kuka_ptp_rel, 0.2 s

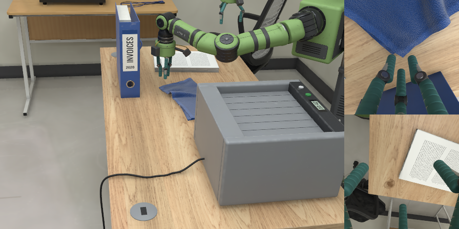R joints 118 1 -105 73 -59 86 -113, 474 54 225, 0 0 -100, 0 100 0, 102. L joints 65 51 -49 64 67 -101 52, 540 438 71, 0 0 -100, -73 68 0, 23. Torso joints 599. Camera -484 1851 839, 50 -72 -48, -81 -58 4

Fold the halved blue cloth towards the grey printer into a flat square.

R: PTP_REL {A1 -0.02, A2 -0.06, A3 0.00, A4 -0.07, A5 0.00, A6 0.02, A7 -0.01}
R: GRIP(102.0)
L: PTP_REL {A1 -1.66, A2 -0.82, A3 1.28, A4 -4.12, A5 1.41, A6 2.29, A7 0.50}
